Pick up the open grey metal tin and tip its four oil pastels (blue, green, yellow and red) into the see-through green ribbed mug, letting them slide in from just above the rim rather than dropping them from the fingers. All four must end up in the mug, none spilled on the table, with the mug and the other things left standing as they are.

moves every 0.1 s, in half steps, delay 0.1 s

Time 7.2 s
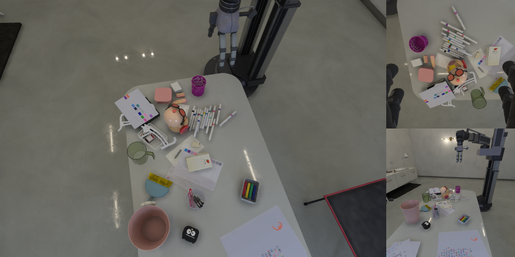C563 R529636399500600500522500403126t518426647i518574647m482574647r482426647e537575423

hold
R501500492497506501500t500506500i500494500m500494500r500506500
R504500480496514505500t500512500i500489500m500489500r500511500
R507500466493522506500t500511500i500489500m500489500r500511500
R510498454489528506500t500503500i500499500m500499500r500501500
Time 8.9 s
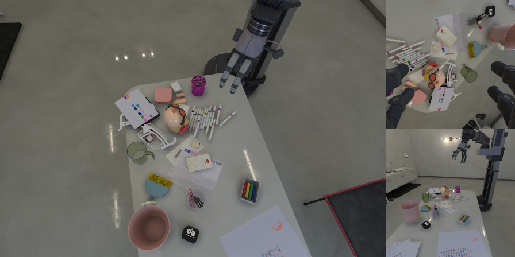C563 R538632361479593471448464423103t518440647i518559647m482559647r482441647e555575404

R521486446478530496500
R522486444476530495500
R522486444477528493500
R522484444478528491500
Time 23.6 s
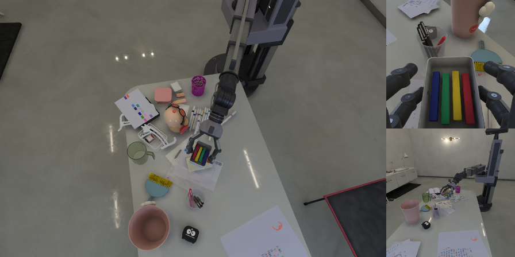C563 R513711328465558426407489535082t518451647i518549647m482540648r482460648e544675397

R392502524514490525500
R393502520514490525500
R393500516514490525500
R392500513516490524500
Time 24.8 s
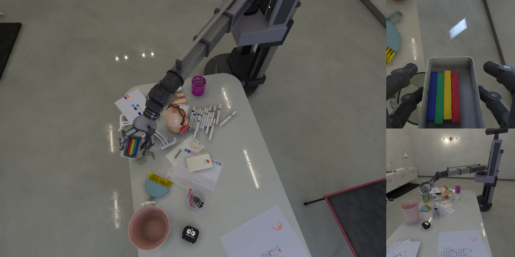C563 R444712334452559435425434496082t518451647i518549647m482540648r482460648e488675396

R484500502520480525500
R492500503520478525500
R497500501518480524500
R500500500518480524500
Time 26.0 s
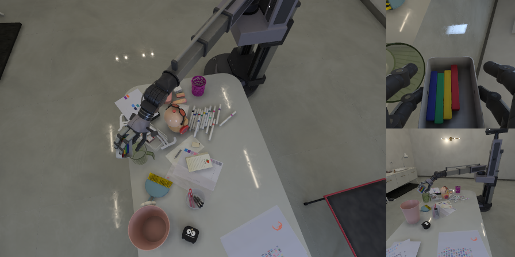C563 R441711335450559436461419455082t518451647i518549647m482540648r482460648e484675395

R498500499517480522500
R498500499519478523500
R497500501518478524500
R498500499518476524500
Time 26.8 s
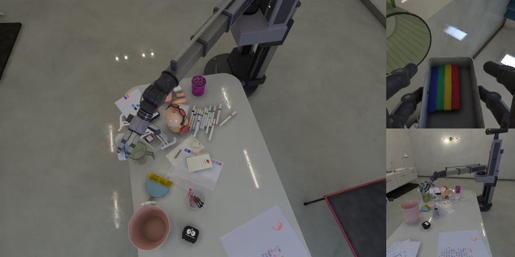C563 R440712334451560436508431429082t518451647i518549647m482540648r482460648e483675394

R503500499516476524500
R503502499517478522500
R503502497517478522500
R503502497516478519500
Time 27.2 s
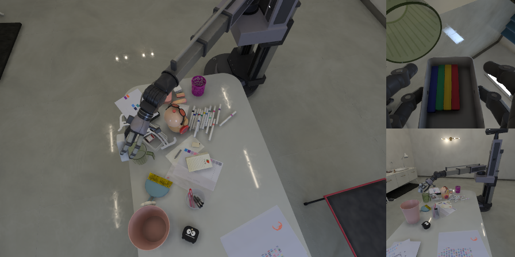C563 R441712334452560436529442424082t518451647i518549647m482540648r482460648e483675395

R503502497514480519500
R501502496513482516500
R502502494511482515500
R501502496511484515500
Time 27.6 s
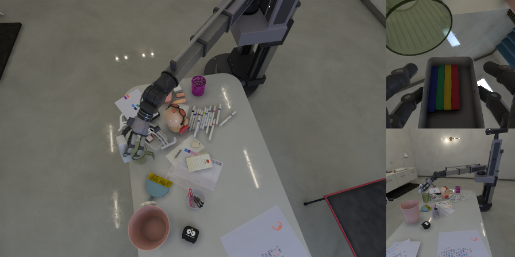C563 R441712333454561435550457425082t518451647i518549647m482540648r482460648e483675394

R501502496511484515500
R501500496509484514500
R501498496509484514500
R503496497509484516500
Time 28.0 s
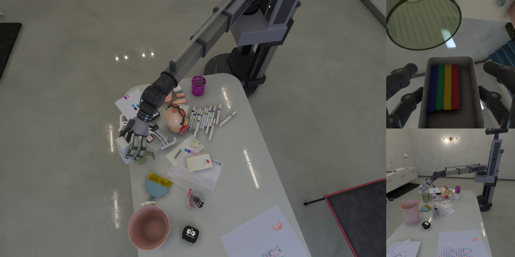C563 R442712332455561434563469428082t518451647i518549647m482540648r482460648e482675394

R505494498506484517500
R504490500504486517500
R504488501503486519500
R506482502500486522500
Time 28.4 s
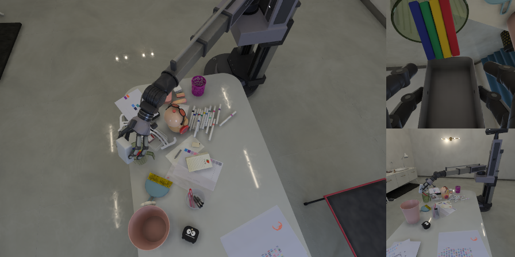C563 R442711332455558432573480434082t518451647i518549647m482540648r482460648e483675394

R506476502496488520500
R505472504491492518500
R505472504490494515500
R503480503494496510500
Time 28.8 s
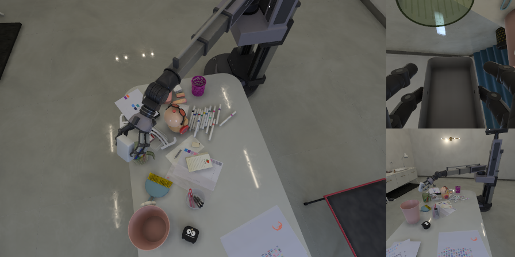C563 R443705332453549427580488441082t518451647i518549647m482540648r482460648e485675398

hold
hold
R500500500
R500500500498502499500
R502502501495506491500
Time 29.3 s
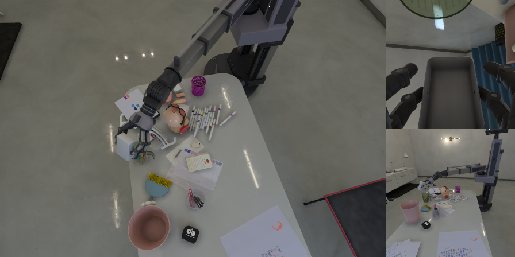C563 R444704332452546425581490442082t518451647i518549647m482540648r482460648e486675400

R506502502491510486500
R511504504487514478500
R517504507485516473500
R521504506485518473500
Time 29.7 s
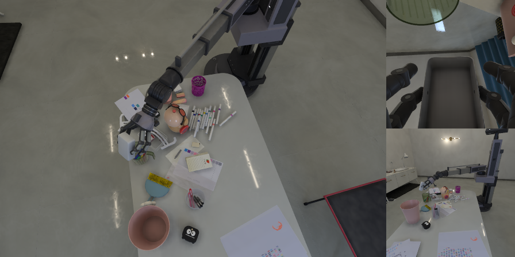C563 R445704333452547426573475437082t518451647i518549647m482540648r482460648e488675400

R526504506485518473500
R530506505484518470500
R534504507484518470500
R538504507483518472500
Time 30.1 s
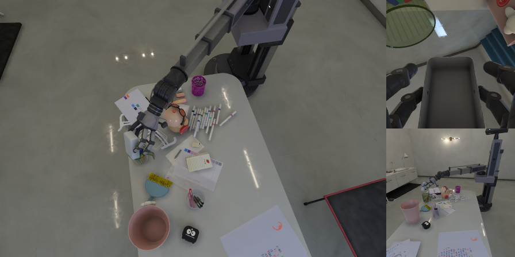C563 R451705334453549427556453432082t518451647i518549647m482540648r482460648e492675401

R539504505483518472500
R541504505484518470500
R543504504484518470500
R548504504484518470500
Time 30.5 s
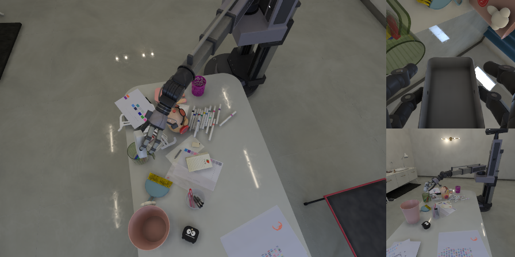C563 R461706336454550427531432433082t518451647i518549647m482540648r482460648e502675403

R549504502485516473500
R551504503485516473500
R554504500484518470500
R556504499484518470500
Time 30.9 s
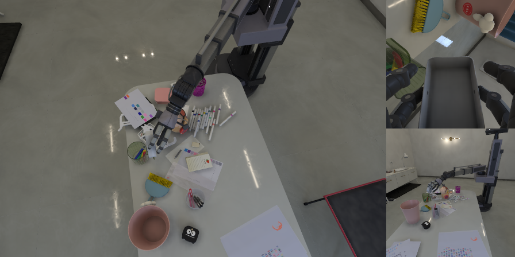C563 R473707336455552427507421440082t518451647i518549647m482540648r482460648e511675403

R556504499484516470500
R562504496484516470500
R562504496484518470500
R563504493484518470500
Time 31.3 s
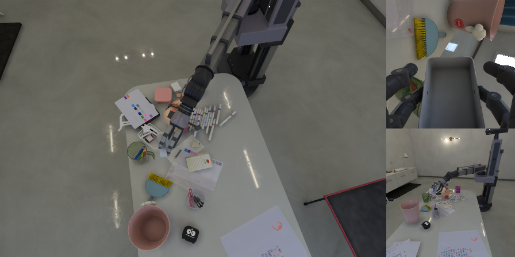C563 R486708336457553427481416450082t518451647i518549647m482540648r482460648e521675404

R564504491484516470500
R569504489485516468500
R566504490487516469500
R570502487487516469500
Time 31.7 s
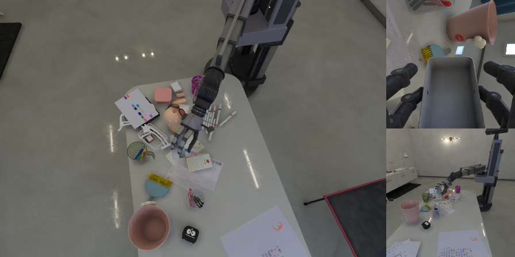C563 R498709334460554426459417462082t518451647i518549647m482540648r482460648e530675403

R569502484487516469500
R573502479487516469500
R575502478487518469500
R574502476488516470500
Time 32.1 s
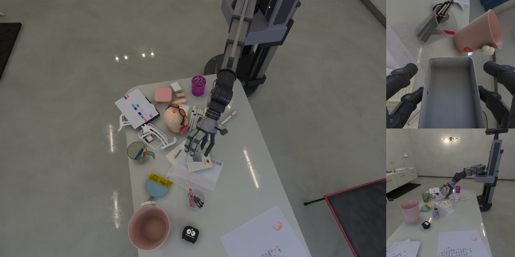C563 R514709330463555425436426477082t518451647i518549647m482540648r482460648e541675401

R575502474488516470500
R578502473487516467500
R579500469487516467500
R578500466489516468500
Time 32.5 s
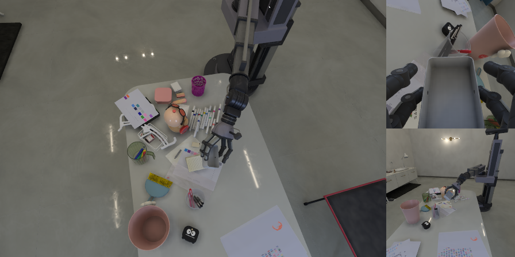C563 R531710324467556424419442493082t518451647i518549647m482540648r482460648e554675396

R578502462489516468500
R579502458489518468500
R580502456489518468500
R578500456489518468500
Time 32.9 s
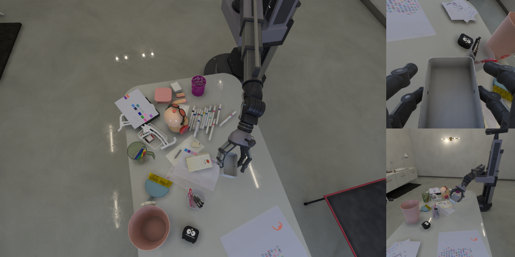C563 R548710315470557423408463509082t518451647i518549647m482540648r482460648e567675389

R580500450489518468500
R577500447489516468500
R573500447490516470500
R564502452493514474500
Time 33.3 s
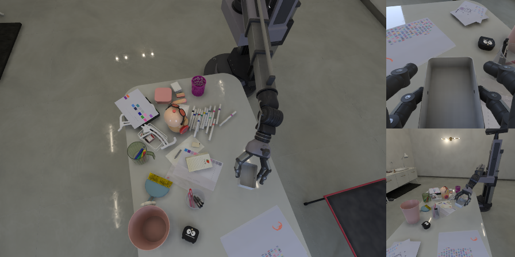C563 R565710304474557422404487523082t518451647i518549647m482540648r482460648e580675378

R550502462494512478500
R528500479
R507498494499502497500
hold
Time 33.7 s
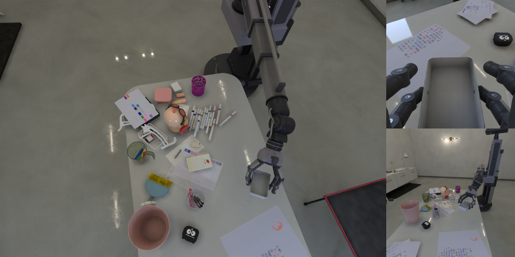C563 R574710298475557422405500531082t518451647i518549647m482540648r482460648e589675371

R500500500
hold
R500508500e500506500
R500520500e500520500
R500534500e500534500
R500544500e501540498
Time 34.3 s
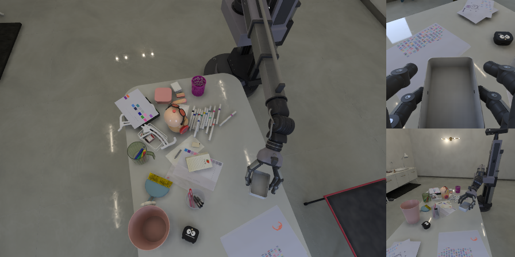C563 R574713297475557422405500531082t518451647i518549647m482540648r482460648e589679370

R500554500e500544496
R500556500e498544495
R498552499e499544497
R500552500e499544497
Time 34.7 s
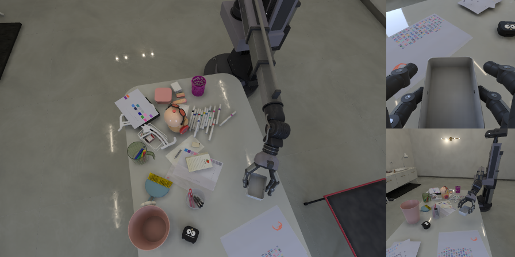C563 R574724298475559423405500530082t518451647i518549647m482540648r482460648e589689370

R500550500e500544500
R500548500e500544500
R500550500e500544500
R500552500e501544498
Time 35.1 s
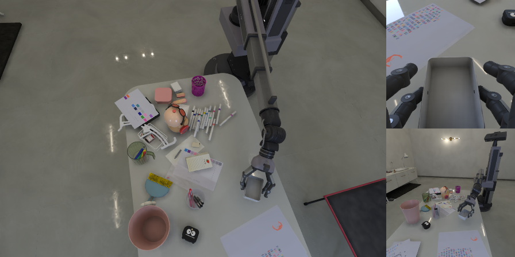C563 R574733297475559423405500530082t518451647i518549647m482540648r482460648e589697370

R500550500e500544500
R500546500e501544503
R500536500e502544505
R500522500e502528505
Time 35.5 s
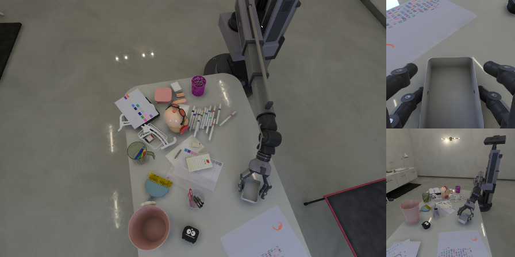C563 R574744297475558423405500531082t518451647i518549647m482540648r482460648e589709370

hold
hold
Rm500492499r500508499
Rm500497500r500503500
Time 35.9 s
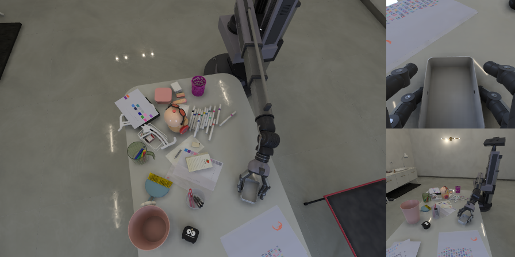C563 R574745297475557422405500531082t518451647i518549647m482541648r482459648e589710370

Rm500501500r500499500
Rt500499500i500501500m500501500r500499500
Rt500497500i500503500m500502500r500498500
Rt500496500i500504500m500502500r500498500
Rt500495500i500505500m500505500r500495500
Rt500491500i500510500m500515499r500485499
Rt500490500i500512500m500518499r500482499
Rt500494500i500508500
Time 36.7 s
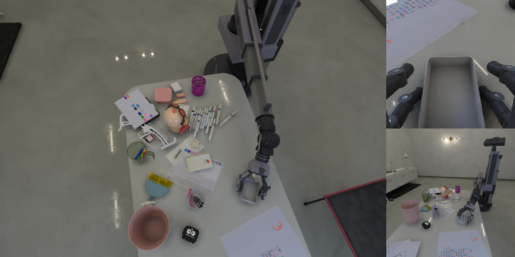C563 R574745297475557422405500531094t518445647i518555647m482547648r482453648e589710370

Ri500502500m500507499
Ri500498499
hold
Ri500499500
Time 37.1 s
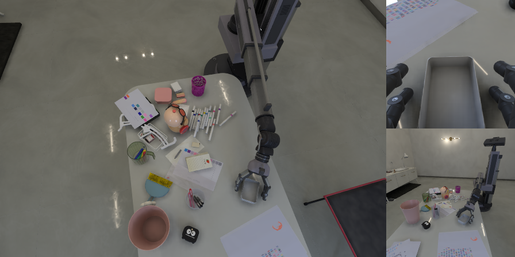C563 R574745297475557422405500531107t518439647i518562647m482560647r482439647e589710370

hold
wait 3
R500498500
R500490500e500490500
R500474500e500474500
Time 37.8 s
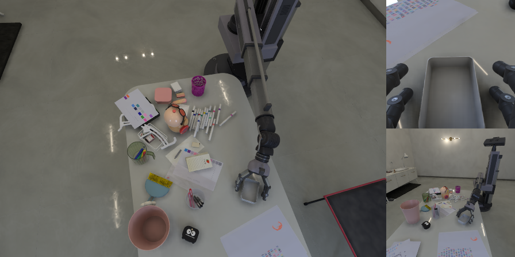C563 R574745297475557422405500530106t518439647i518561647m482561647r482439647e589710370

R499458502e502460501
R500448500e501454503
R500444500e502456505
R500446500e501456503
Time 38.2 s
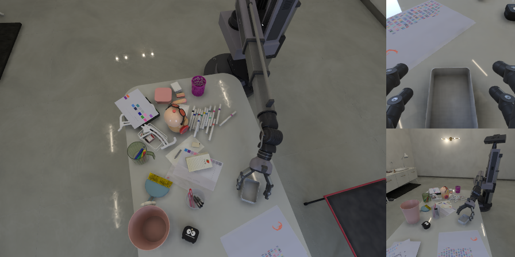C563 R574736297475557421405500531106t518439647i518561647m482561647r482439647e589703371

R500450500e501456503
R500450500e502456501
R500448500e502456501
R500450500e502456501
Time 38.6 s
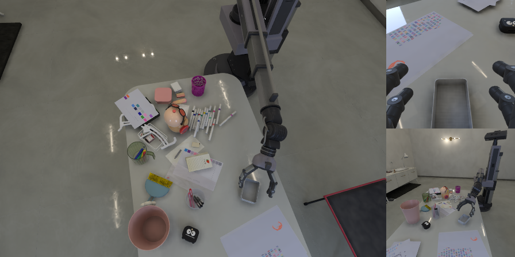C563 R574726298475556421405500531106t518439647i518561647m482561647r482439647e589692371

R500452500e500456500
R500458500e501456498
R500470500e500464496
R500484500e499480497
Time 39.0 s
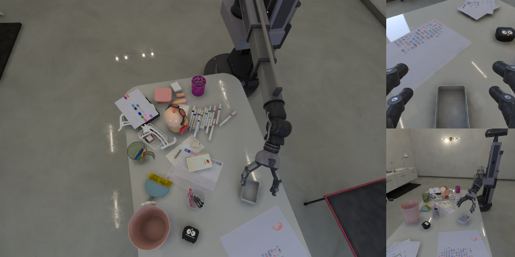C563 R574716298475557422405500531106t518439647i518561647m482561647r482439647e589681371

hold
hold
hold
hold
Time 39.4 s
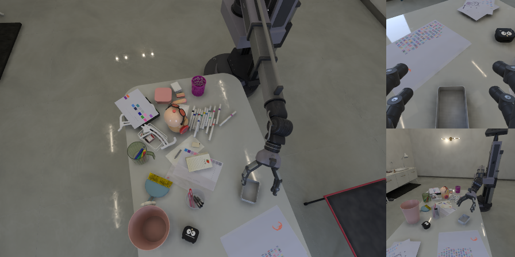C563 R574715298475557422405500530106t518439647i518561647m482561647r482439647e589680371

hold
hold
hold
hold
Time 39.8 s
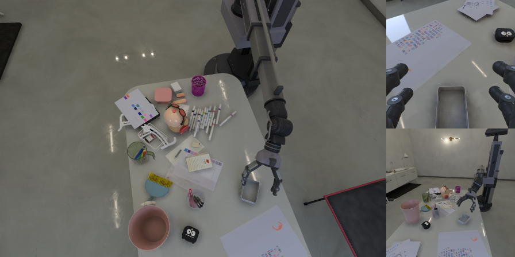C563 R574715298475557422405500530106t518439647i518561647m482561647r482439647e589680371

hold
hold
hold
hold
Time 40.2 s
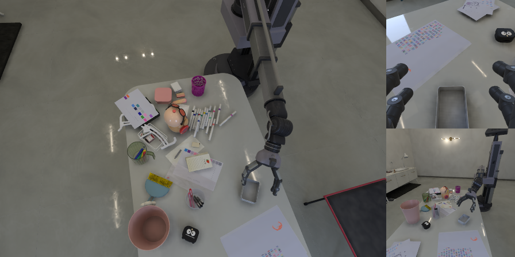C563 R574715298475557422405500530106t518439647i518561647m482561647r482439647e589680371

done
